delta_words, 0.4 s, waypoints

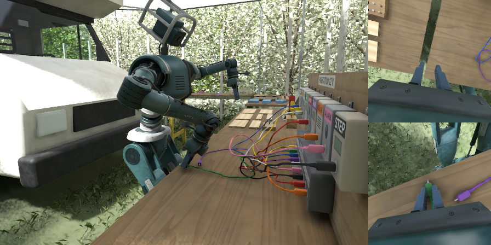R 0 342 950, -43 87 25, 49 -1 87, 14. L 321 137 1535, 19 98 -7, -34 0 -94, 28. Base. Camera 368, 0 18 98, 100 2 0

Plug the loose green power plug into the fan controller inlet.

R right 34 up 93 away 6 cw 24 close 14 L right 0 B500500500
